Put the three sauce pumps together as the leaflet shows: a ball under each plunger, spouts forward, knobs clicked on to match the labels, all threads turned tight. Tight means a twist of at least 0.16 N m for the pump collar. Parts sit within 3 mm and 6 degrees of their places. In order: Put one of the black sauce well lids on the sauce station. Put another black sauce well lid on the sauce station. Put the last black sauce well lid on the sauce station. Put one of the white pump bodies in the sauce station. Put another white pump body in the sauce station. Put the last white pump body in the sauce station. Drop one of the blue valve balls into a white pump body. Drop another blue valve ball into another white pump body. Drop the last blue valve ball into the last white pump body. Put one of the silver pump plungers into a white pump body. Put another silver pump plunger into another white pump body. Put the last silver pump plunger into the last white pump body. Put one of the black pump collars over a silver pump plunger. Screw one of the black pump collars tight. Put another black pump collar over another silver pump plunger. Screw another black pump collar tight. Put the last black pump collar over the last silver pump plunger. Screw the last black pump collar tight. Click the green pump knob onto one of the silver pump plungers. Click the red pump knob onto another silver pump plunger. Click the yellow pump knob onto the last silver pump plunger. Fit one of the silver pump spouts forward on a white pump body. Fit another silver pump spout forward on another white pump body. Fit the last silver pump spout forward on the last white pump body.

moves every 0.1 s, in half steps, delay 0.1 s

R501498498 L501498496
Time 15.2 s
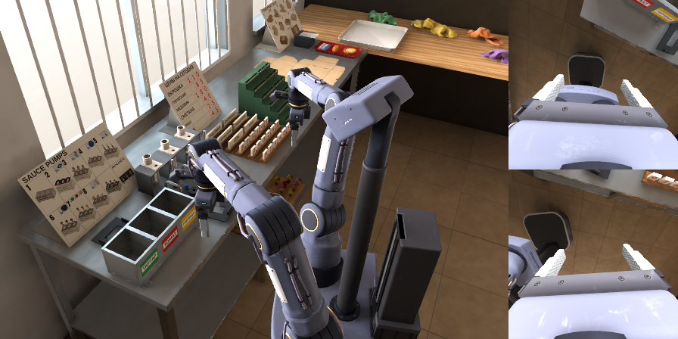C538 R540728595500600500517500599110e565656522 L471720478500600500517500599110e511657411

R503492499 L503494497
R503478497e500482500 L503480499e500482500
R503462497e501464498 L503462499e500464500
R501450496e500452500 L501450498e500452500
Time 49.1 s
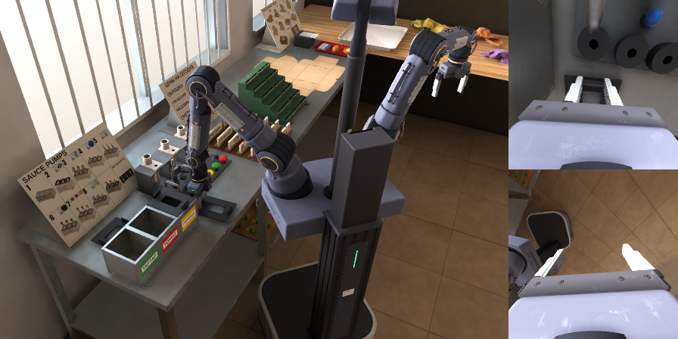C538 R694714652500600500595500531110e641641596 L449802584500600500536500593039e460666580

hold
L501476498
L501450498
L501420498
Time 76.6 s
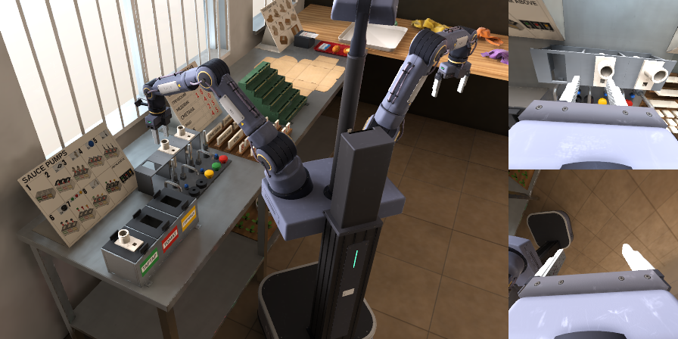C538 R694714652500600500595500531110e641641596 L406760639500600500546500589050e467668600

L502512526
L501506509
hold
hold
hold
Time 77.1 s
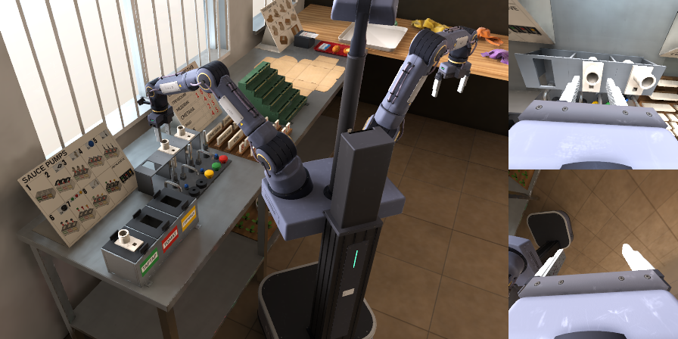C538 R694714652500600500595500531110e641641596 L406763645500600501546500589050e466672604

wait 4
L499520496
L499544496500498500500
L501558496
L501552498
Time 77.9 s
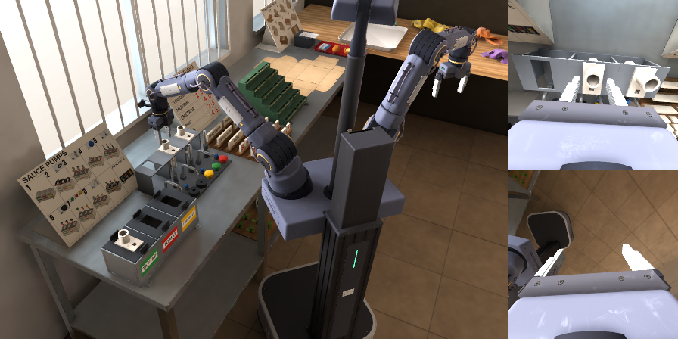C538 R694714652500600500595500531110e641641596 L406767644500600501546500589050e465674605

L501532496
L501510496500500500500
hold
L501498498500500500472
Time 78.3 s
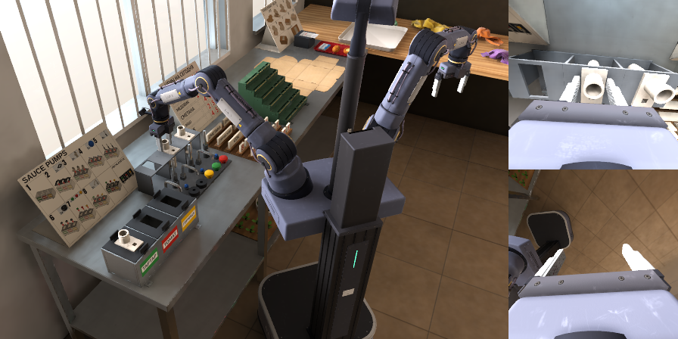C538 R694714652500600500595500531110e641641596 L406775644500600500545500589050e463677606

hold
hold
hold
hold
hold
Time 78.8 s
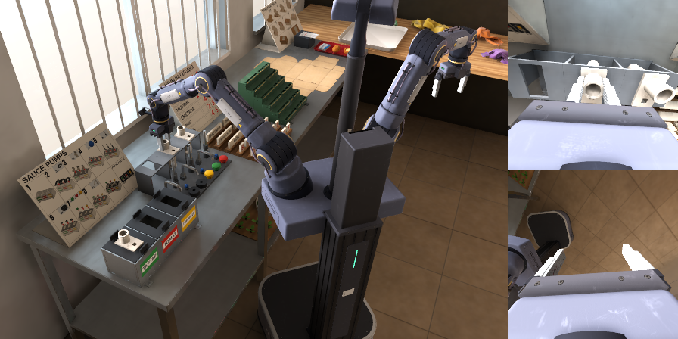C538 R694714652500600500595500531110e641641596 L406775644500600500545500589033e463677606

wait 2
L501480498
L501460498
L500430500
L501410498
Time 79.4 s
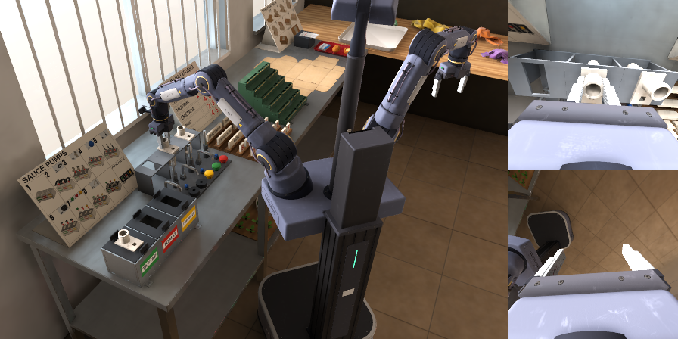C538 R694714652500600500595500531110e641641596 L406771644500600500545500589033e464675606

L499394496
L496392486
L482420454
L467452419501500498500
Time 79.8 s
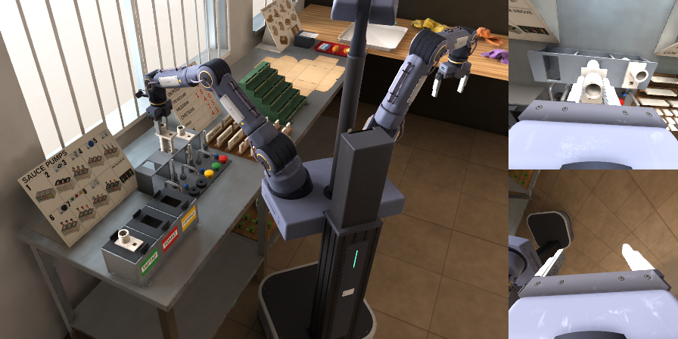C538 R694714652500600500595500531110e641641596 L406751643500600500546500589033e468668601

L456478396
L454486393501500498500
L456488394
L461488393
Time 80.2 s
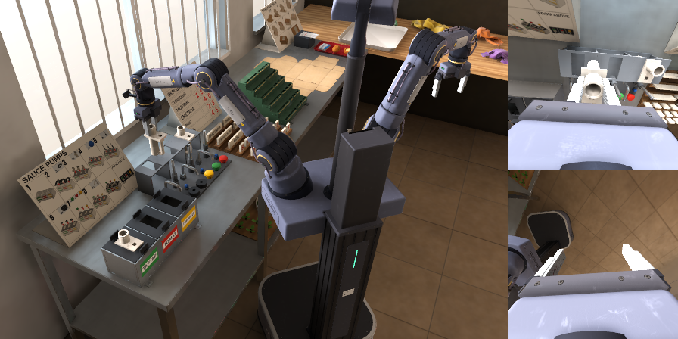C538 R694714652500600500595500531110e641641596 L398745625501600501546499589033e466665592

L468488390501500498500
L474488385
L482486386
L490486387500500500500
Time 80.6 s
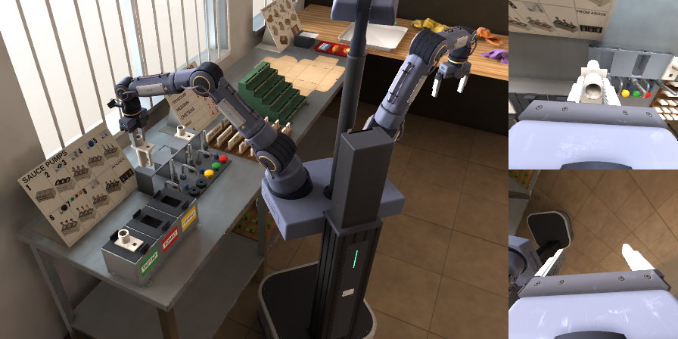C538 R694714652500600500595500531110e641641596 L390743603502600502546498589033e463664583

L501486386
L509486387501500498500
L518486386
L526488388501500498500
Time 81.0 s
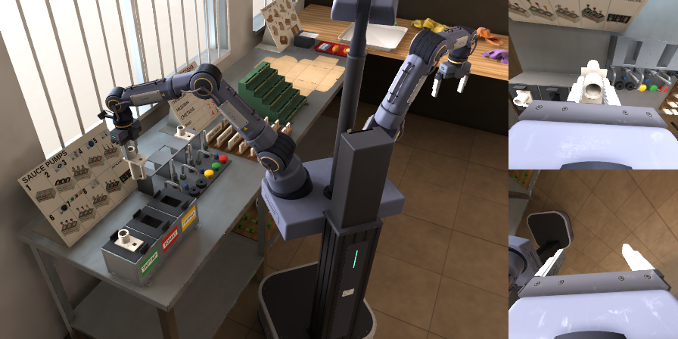C538 R694714652500600500595500531110e641641596 L390740580502600502546497589033e464661574

L533488391
L540486391501500498500
L546486397
L549490394
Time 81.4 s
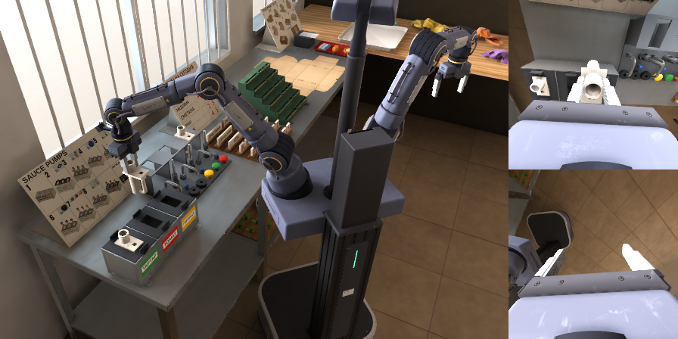C538 R694714652500600500595500531110e641641596 L396738557503600503546496589033e468656565

L550504397501500498500
L545520406
L531536435
L517540463
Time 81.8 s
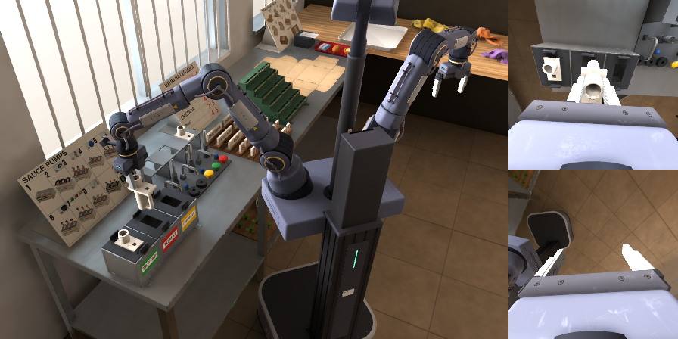C538 R694714652500600500595500531110e641641596 L405739537504600504546495589033e472654560

L506528489
L503512497
hold
hold
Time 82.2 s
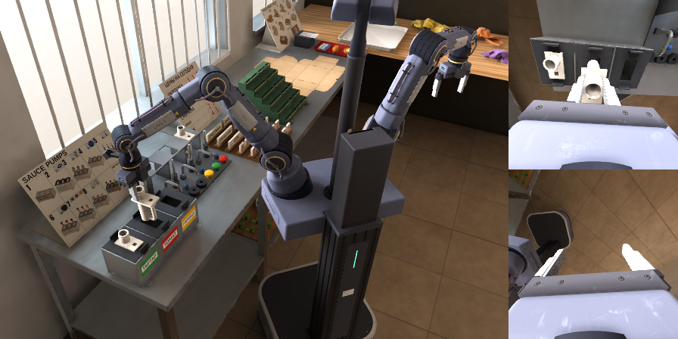C538 R694714652500600500595500531110e641641596 L407745532505600503546495589033e470655559

hold
hold
L499498502
hold
hold
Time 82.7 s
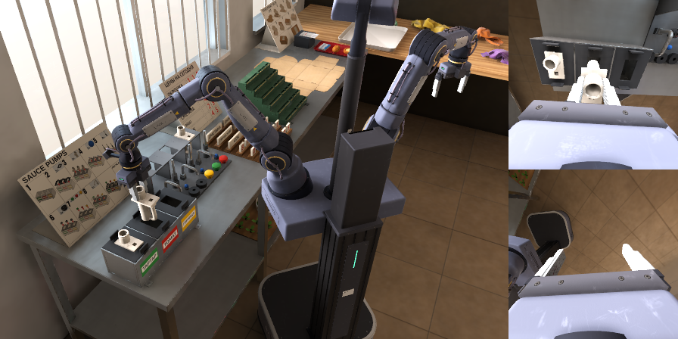C538 R694714652500600500595500531110e641641596 L407745532504600503546495589033e470655559

hold
L502518501503500499500
L501540503
L503566503
L505580504
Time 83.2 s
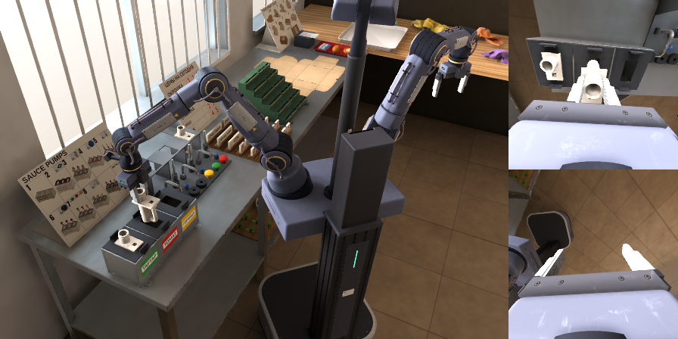C538 R694714652500600500595500531110e641641596 L407749532505600504546494589033e468656559

L508584503
L507574505
L508554503
L506534502
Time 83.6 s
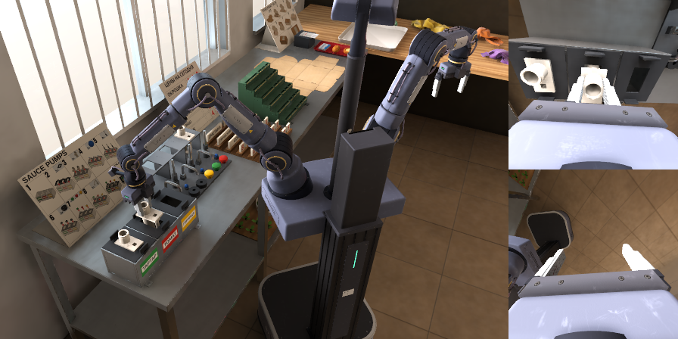C538 R694714652500600500595500531110e641641596 L408765533505600504546494589033e462661559

L498514499
L494504498
L494500498
L494500498
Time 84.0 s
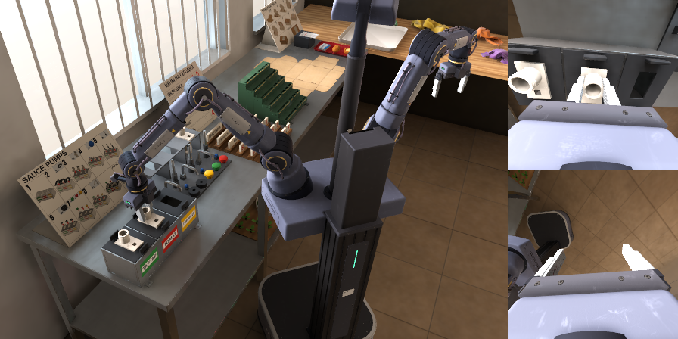C538 R694714652500600500595500531110e641641596 L408770533505600504546494589033e460664559

L498500499499502502500
L500502500498500506500
L502504501495500507500
L504504501496500505500
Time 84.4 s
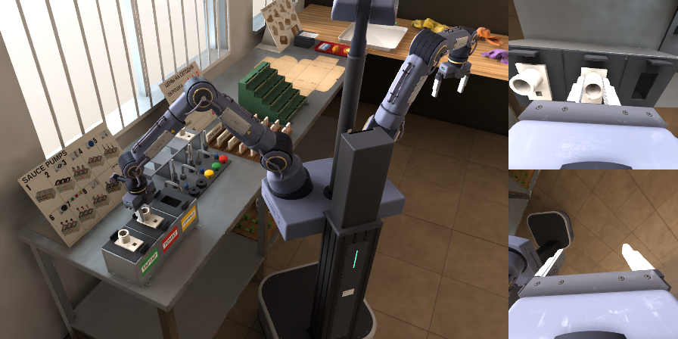C538 R694714652500600500595500531110e641641596 L408770533503600503546496589033e461663559

L506506502497500503500
L506506502497500503500
hold
hold
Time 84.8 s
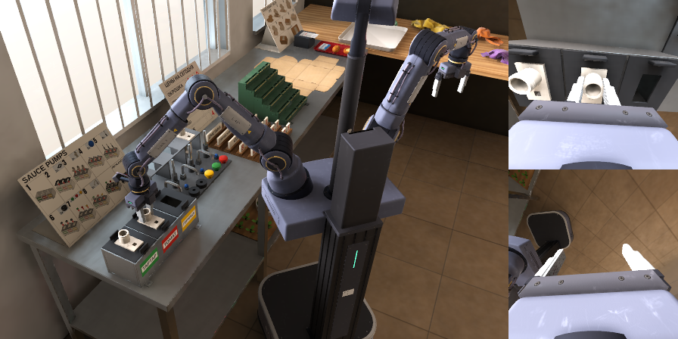C538 R694714652500600500595500531110e641641596 L408771534500600501546499589033e461662560

hold
L500502500500500500517
hold
hold
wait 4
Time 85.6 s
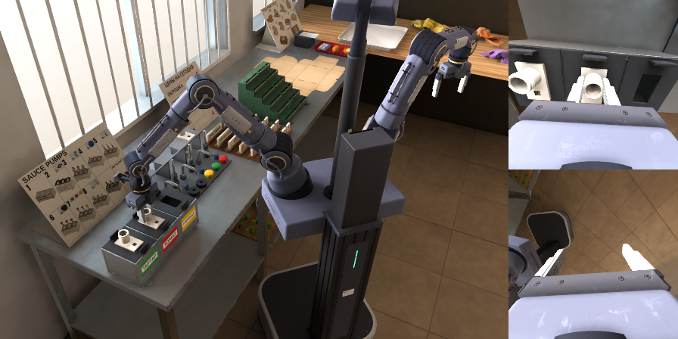C538 R694714652500600500595500531110e641641596 L408772534500600500546500589033e462662560

hold
L502494501
L502476501
L501452504
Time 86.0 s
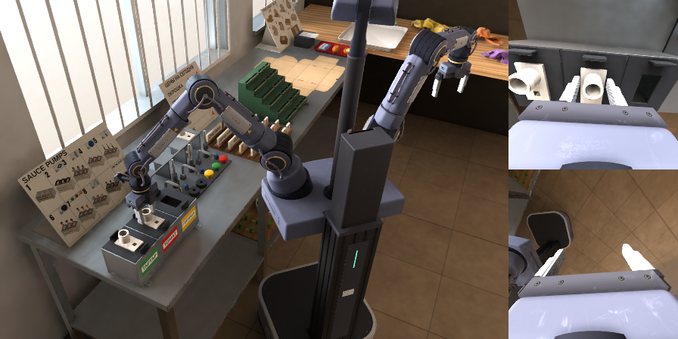C538 R694714652500600500595500531110e641641596 L408771534500600500546500589050e462662560

L502428520
L504418544
L507432572
L510456594
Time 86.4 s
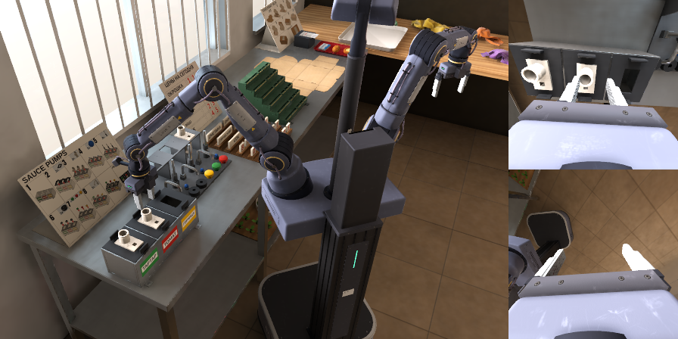C538 R694714652500600500595500531110e641641596 L409757540499600500546500589050e469656561

L509478609
L510492611
L510504613
L508506611
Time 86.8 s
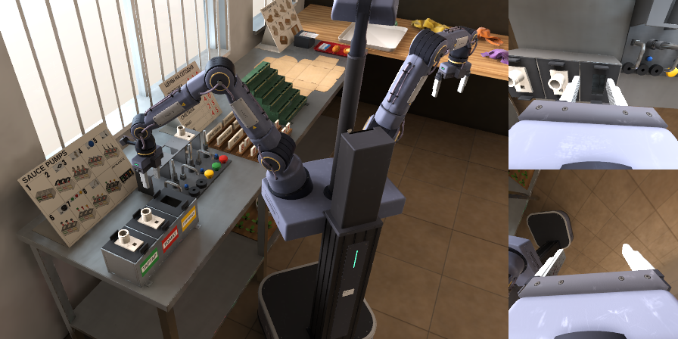C538 R694714652500600500595500531110e641641596 L411753562500600500546500589050e476651564

L510508613
L510508613
L510508611
L508506611
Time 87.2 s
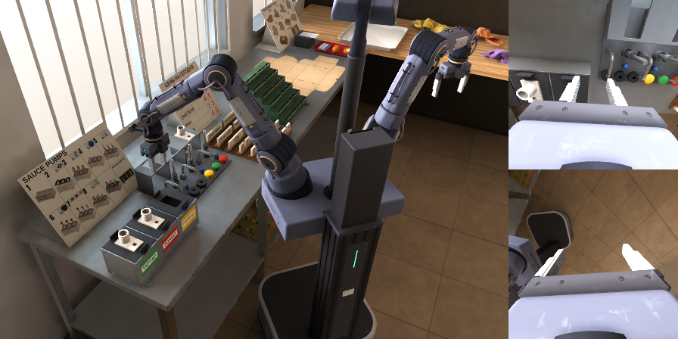C538 R694714652500600500595500531110e641641596 L413755586500600500546500589050e475651570

L509506609
L510506611
L510506611
L510506611502498501500e494522561
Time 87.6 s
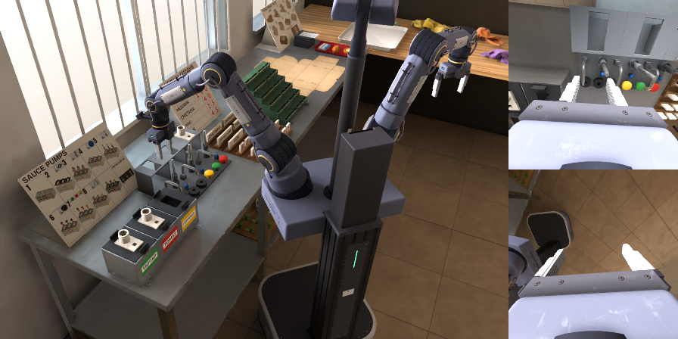C538 R694714652500600500595500531110e641641596 L415756609500600500546500589050e474654579

L508506611
L509506609
L510506611
L510506611
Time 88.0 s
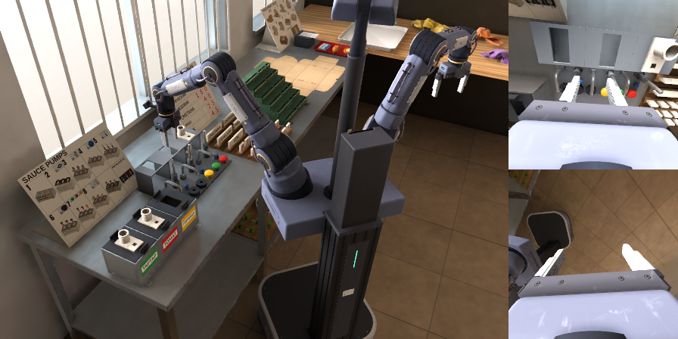C538 R694714652500600500595500531110e641642596 L417758632500600500545500589050e472659591

L508506611500500500500
L509506609
L510508611
L510510607
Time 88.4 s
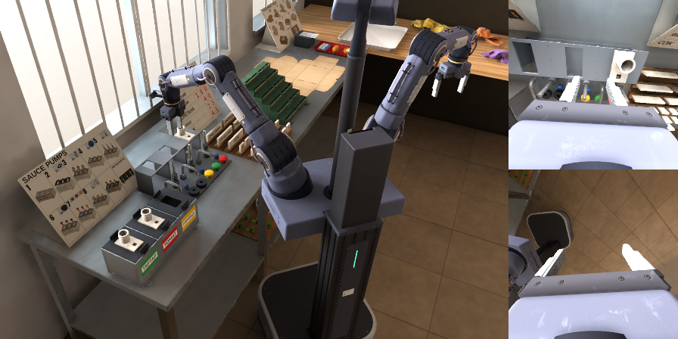C538 R694714652500600500595500531110e641642596 L419759655500600500545500589050e471667605

L507516583
L504518554
L502512524
hold
